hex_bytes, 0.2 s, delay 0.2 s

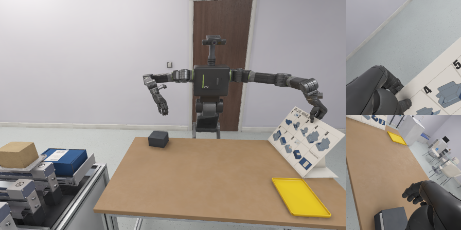R -87 505 1313, 5 100 -7, 56 -9 -82, 78, tips 14 0 125, 20 93 125, 4 93 125, -12 94 122, -27 91 108. L 827 481 1036, -18 98 2, -98 -18 12, 0, tips 16 -39 124, 20 -51 125, 4 -50 125, -13 -49 122, -28 -52 110. Base. Camera 727, -1 37 93, 100 3 0

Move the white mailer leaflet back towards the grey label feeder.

7FD7FD8018008008002EA8008008008008008008008008008008008008008008008058FC79187B809805FED800800800800800800800800800800800800800800800800800800
